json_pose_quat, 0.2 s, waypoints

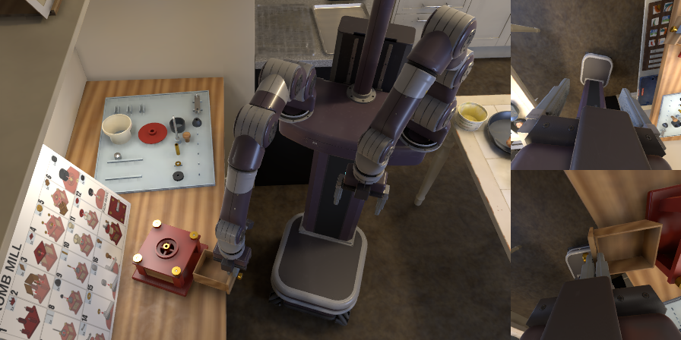R 507 -234 89, 1 0 -100, -3 -100 0, 7. L 346 57 336, 0 0 -100, 0 -100 0, 94. Base. Camera 1048 -1 1292, -60 -18 -78, -30 95 0
{"right": {"position": [0.507, -0.234, 0.089], "rotation": [0.001, 1.000, -0.014, 0.004], "gripper": 0.007}, "left": {"position": [0.346, 0.057, 0.336], "rotation": [0.000, 1.000, 0.000, -0.001], "gripper": 0.094}, "base": [0.000, 0.000, 0.000]}

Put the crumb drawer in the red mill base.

{"right": {"position": [0.508, -0.279, 0.084], "rotation": [0.000, 1.000, -0.014, 0.006], "gripper": 0.000}, "left": {"position": [0.346, 0.056, 0.336]}}
